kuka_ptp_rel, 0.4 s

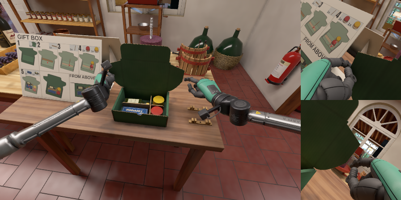R joints 53 80 -70 118 -24 -30 105, 569 -284 101, 63 10 -77, 76 11 64, 0, tips 32 78 95, 29 110 121, 5 40 64, -10 38 58, -22 38 54. L joints 62 32 -68 96 -1 -58 137, 670 39 124, 61 -60 -52, -72 -69 -7, 0, tips 33 -78 94, 29 -110 121, 5 -40 64, -10 -37 59, -22 -37 54. Torso joints 228. Base. Head -10 35. Camera 150 -16 484, 72 -14 -68, -17 -98 2

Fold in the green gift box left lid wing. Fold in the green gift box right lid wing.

R: PTP_REL {A1 4.16, A2 -1.71, A3 -4.35, A4 0.83, A5 1.34, A6 -2.60, A7 -1.45}
L: PTP_REL {A1 0.10, A2 -1.30, A3 -1.02, A4 0.83, A5 -0.98, A6 -2.12, A7 0.96}
